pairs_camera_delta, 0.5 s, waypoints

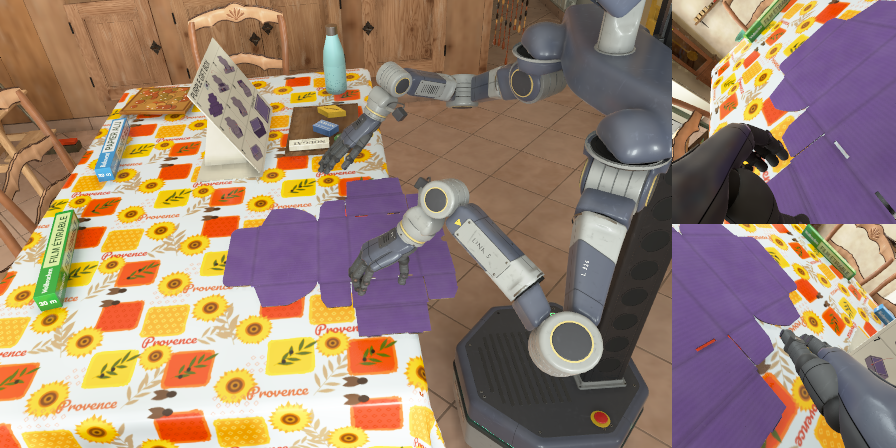R 67 -151 1407, 14 76 63, -95 29 -13, 31, tips 58 102 76, 27 143 98, 5 153 102, -18 145 98, -39 120 89. L 92 112 1079, 8 78 62, 100 -5 -7, 63, tips 15 -8 124, 21 -86 126, 4 -86 125, -12 -86 122, -27 -89 109. Base. Camera 1593, -8 -78 -62

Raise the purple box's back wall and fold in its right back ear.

R: position x=-35 y=+2 z=+82 rotation rx=-8.4 ry=-27.8 rz=-12.7 grip=-1 thumb thumb_x=-2 thumb_y=+1 thumb_z=+0 index index_x=+0 index_y=+0 index_z=+0 middle middle_x=+0 middle_y=+0 middle_z=+0 ring ring_x=+0 ring_y=+0 ring_z=+0 little little_x=+0 little_y=+2 little_z=-2 | L: position x=+36 y=-51 z=+56 rotation rx=+0.4 ry=-4.4 rz=+11.4 grip=+1 thumb thumb_x=+0 thumb_y=+0 thumb_z=+0 index index_x=+0 index_y=+0 index_z=+0 middle middle_x=+0 middle_y=+0 middle_z=+0 ring ring_x=+0 ring_y=+0 ring_z=+0 little little_x=+0 little_y=+0 little_z=+0 | base forward=+0 left=+0 turn_left=+0.0
